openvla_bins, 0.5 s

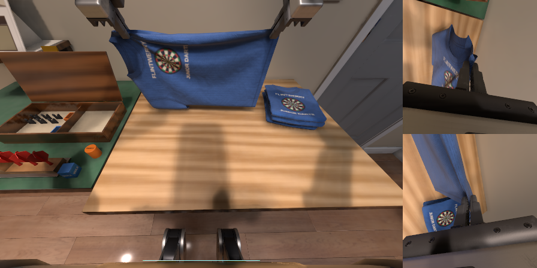R 207 -289 378, -1 8 100, -1 -100 8, 4. L -214 -286 373, -1 8 100, -1 -100 8, 4. Base. Head 0 49. Camera 1201, 0 -66 -75

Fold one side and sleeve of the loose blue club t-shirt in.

129 150 126 124 128 128 0 128 150 126 123 128 128 0 128 128 128 128 128
